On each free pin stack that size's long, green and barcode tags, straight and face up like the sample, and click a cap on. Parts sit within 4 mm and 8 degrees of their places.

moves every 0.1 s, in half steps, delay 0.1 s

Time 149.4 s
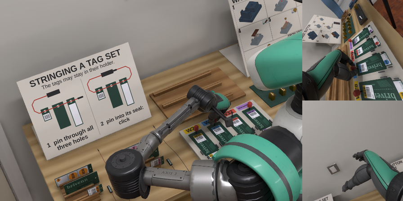C544 R545672553408535520509469595096t515488623i521606624m504606625r487607622l472604602e656709542 L533779512483597518428500430001t516464624i516441625m507455562r490457556l478458551e472729421

L498496499e497490501
L500490500
L500488500
L500490500
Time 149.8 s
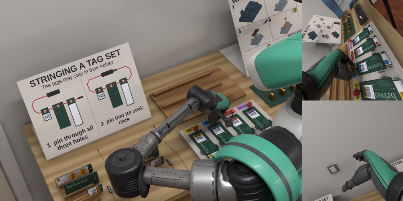C544 R545672554408535520509470595096t515488623i521606624m504606625r487607622l472604602e656709542 L533778512483597517428500430001t516464624i516441625m507455562r490457556l478458551e471728421

hold
hold
L500498500
hold
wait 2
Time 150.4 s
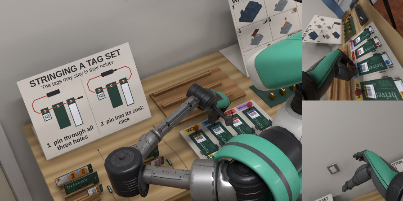C544 R545672553408535520509469595096t515488623i521606624m504606625r487607622l472604602e656709542 L533777512483597517428500430001t516464624i516441625m507455562r490457556l478458551e471727421

L500498500
Lt500486495
L500500500
L501504498
L501508498
L500510500
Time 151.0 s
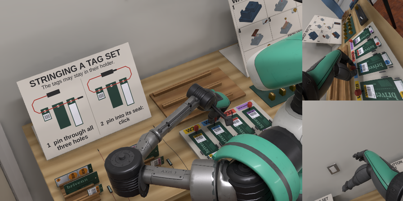C544 R545672554408535520509469595096t515488623i521606624m504606625r487607622l472604602e656709542 L533778512483597517428500430001t515464624i516441625m507455562r490457556l478458551e471728421

L500512500
L500514500
L500510500
hold
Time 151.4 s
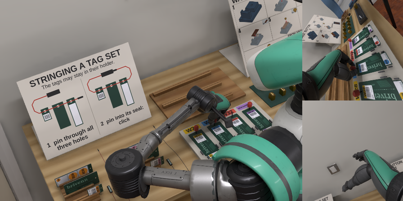C544 R545672553408535520509469595096t515488623i521606624m504606625r487607622l472604602e656709542 L533779512483597518428500430001t515464624i516441625m507455562r490457556l478458551e472729421

L500500500
L500490500
L500486500
L500486500
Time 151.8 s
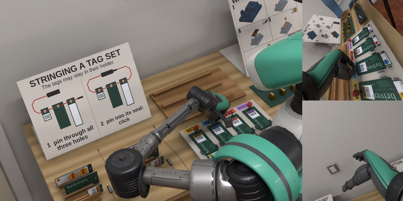C544 R545672554408535520509470595096t515488623i521606624m504606625r487607622l472604602e656709542 L533779512483597517428500430000t516459622i516446624m507455562r490457556l478458551e472728421

Lt501490497i502510496
hold
Li502510496
hold
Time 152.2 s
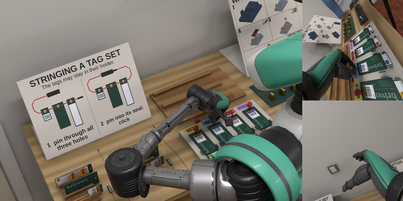C544 R545672554408535520509469595096t515488623i521606624m504606625r487607622l472604602e656709542 L533778512483597517428500430000t516458623i517446624m507455562r490457556l478458551e472728421

Lt500490496i501511496
hold
hold
L500494500
L500492500
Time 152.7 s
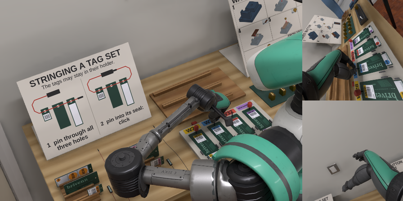C544 R545672553408535520509469595096t515488623i521606624m504606625r487607622l472604602e656709542 L533778512483597517428500430000t515458623i516446624m507455562r490457556l478458551e471728421

hold
L501502498
L499510497t502498500i501504499m500500501
L498514499t502501501i500501500m500500503r500500502l501501502
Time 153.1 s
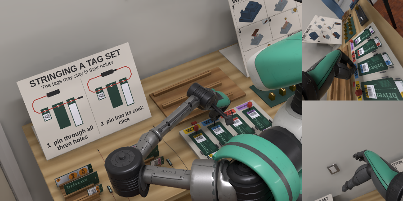C544 R545672553408535520509469595096t515488623i521606624m504606625r487607622l472604602e656709542 L533777512483597518428500431000t513454621i517449624m507455562r490457556l478458551e471728421

L498522499m500501504r500501503l501501503
L499530497r500501503
L499530497t503502501i500502499m500501503r500501502l500501502
Lt506499500i501505498m500500501
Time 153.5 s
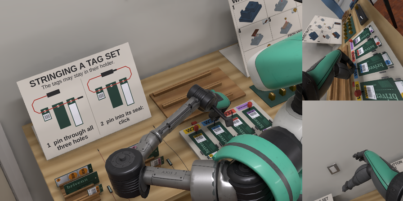C544 R545672554408535520509470595096t515488623i521606624m504606625r487607622l472604602e656709542 L532780512483597518428500430000t510456622i516446625m507456566r490458559l479459554e472729421

L502498497t505495499i501507498
L501490494t504494499i501507498m500500499r500499499l501499499
L503488495t504493498i501509497m500500498
L502490497t504491497i502511495r500499498
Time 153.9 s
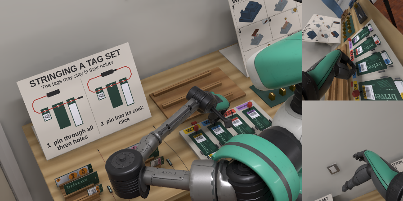C544 R545672554408535520509470595096t515488623i521606624m504606625r487607622l472604602e656709542 L532780512483597518428500430000t512457623i516446625m507456567r490458559l478460554e472729421

Lt504490497i502513495m500499498l500500499
L503494495t504489496i502513495m500499498r500499498l500500498
Lt504490496l500499498
Lm500500498
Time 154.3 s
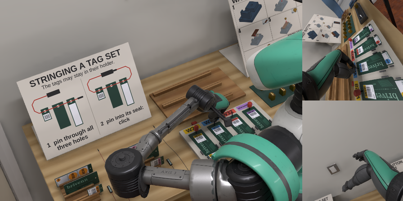C544 R545672554408535520509470595096t515488623i521606624m504606625r487607622l472604602e656709542 L532779512483597518428500430000t512454622i516447625m507455564r490457557l478459552e472729421

L501498498500500500500i503513494r500500499
hold
hold
hold
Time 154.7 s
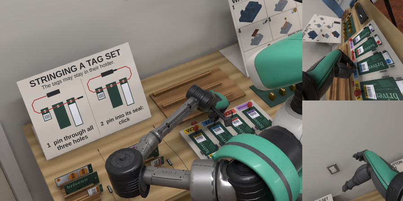C544 R545672554408535520509470595096t515488623i521606624m504606625r487607622l472604602e656709542 L532779513483597518428500430000t512453621i519447625m507455563r490457556l478458551e472729421

L501498498i500514494
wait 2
Li503513495
L498500499t506492497i503512495
L500500500
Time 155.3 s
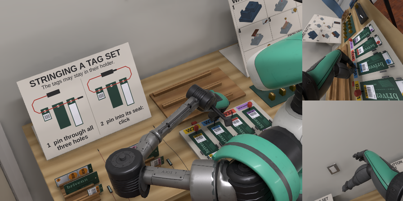C544 R545672554408535520509470595096t515488623i521606624m504606625r487607622l472604602e656709542 L532779513483597518428500430000t511454621i518447625m507455563r490457556l478458551e472729421

Lt504493497
Lt504494496
Li501511495
hold
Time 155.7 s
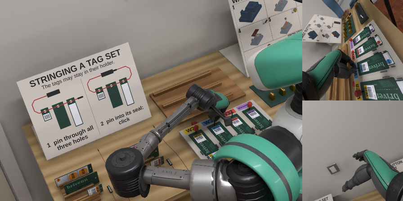C544 R545672554408535520509470595096t515488623i521606624m504606625r487607622l472604602e656709542 L532779513483597518428500430000t512454621i519447625m507455563r490457556l478458551e472729421

Lt503499499i500507497m500500502r500500501l500501501
Lt502511502i497496500m500501506r500503503
Lt501520503i496486502m500501509r500503506l501502505
Lt501522503i497483502m499499507r500502508l501502507
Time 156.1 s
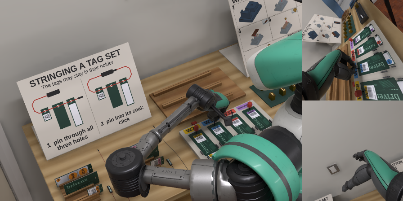C544 R545672554408535520509470595096t515488623i521606624m504606625r487607622l472604602e656709542 L532779513483597518428500430000t513462622i519443625m507456568r490460559l478460553e472729421

Lt501514502i498488502m499500506
Lt500505501i498496500m500500503l500500504
Lt501500501r500500502
L500498500t500498501
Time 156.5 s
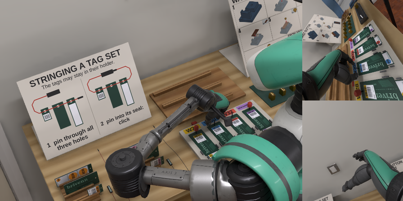C544 R545672554408535520509469595096t515488623i521606624m504606625r487607622l472604602e656709542 L532779513483597518428500430016t514475624i516432626m506456574r490460566l479461559e472729421

L502482497t501498500
L503464495
L499452511i499500500
L492452535t500499500
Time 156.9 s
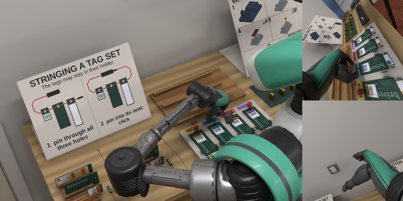C544 R545672553408535520509469595096t515488623i521606624m504606625r487607622l472604602e656709542 L532773513483597518428500430014t515473624i515432626m506456574r490460566l479461560e471726422

L484458562498500499500
L479466578
L476480588
L474498591500500500500
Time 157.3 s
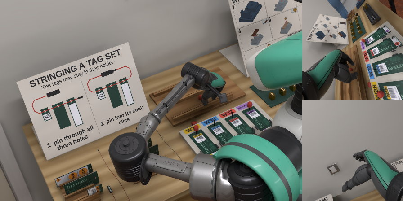C544 R545672554408535520509469595096t515488623i521606624m504606625r487607622l472604602e656709542 L528766528483597516428500430013t515473624i515432626m506456574r490460566l479461560e475723432

L475512589e535502561
L478524584501500498500e536506554
L486536558
L492544527500500500500
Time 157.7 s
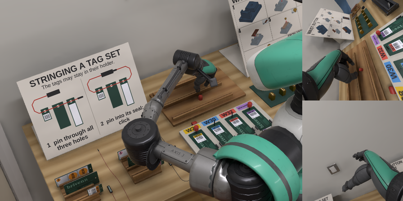C544 R545672554408535520509470595096t515488623i521606624m504606625r487607622l472604602e656709542 L524770544485598516428500430013t515472624i515432626m506456574r490460566l479461560e482725444

L496534507
hold
hold
hold
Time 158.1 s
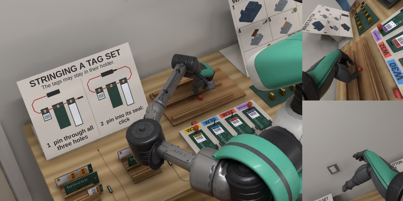C544 R545672553408535520509469595096t515488623i521606624m504606625r487607622l472604602e656709542 L523774545484598516428500431013t515472624i515432626m506456574r490460566l479461560e483727444

L501518498
L501534498
L501538498
L500530500
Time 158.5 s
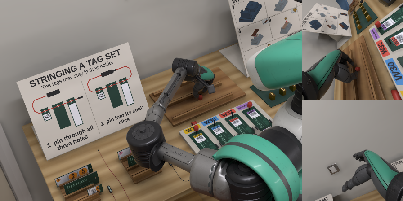C544 R545672554408535520509470595096t515488623i521606624m504606625r487607622l472604602e656709542 L523780545484598516428500430013t515472624i515432626m506456574r490460566l479461560e484730444

L500518500
hold
hold
Lt500499500i500504500
Lt500497500i500506500
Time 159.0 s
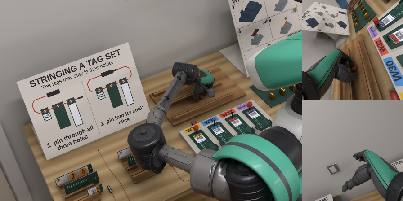C544 R545672554408535520509469595096t515488623i521606624m504606625r487607622l472604602e656709542 L523782545484598516428500431013t515472624i515433626m506456574r490460566l479461560e484731444

Li501506500
Lt500497501i501506500
L501500498t500497500i501506500
Lt500497500i500506500
